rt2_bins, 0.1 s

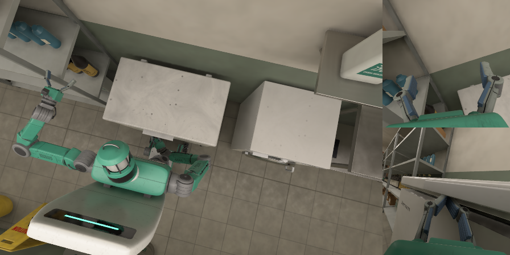R 267 47 638, 66 64 40, 70 -72 1, 0. L 445 449 1207, 99 -10 -7, -11 -99 -8, 116. Base. Camera 241 -299 2174, 10 4 -99, 23 -97 -2

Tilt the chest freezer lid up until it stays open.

0 129 128 142 130 127 128 255 128 128 128 128 128 128 0 128 128 128
